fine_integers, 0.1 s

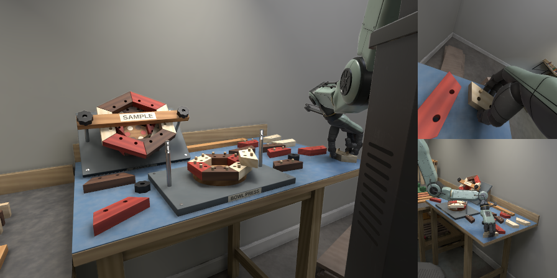R 600 -112 24, 0 0 -100, 33 -94 0, 45, tips 20 24 148, 31 88 150, 8 88 150, -13 49 80. Base. Camera -355 251 281, 96 17 -22, 17 -99 -1
59988,-11221,2351,-30970,-5250,8,4517,1991,2355,14840,3109,8786,14996,800,8776,14954,-1333,4859,7971,0,0,0

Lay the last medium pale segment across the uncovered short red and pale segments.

59983,-11222,2350,-30970,-5250,10,3767,1992,2684,14843,3109,8199,14997,799,8302,14955,-1331,4859,7981,0,0,0
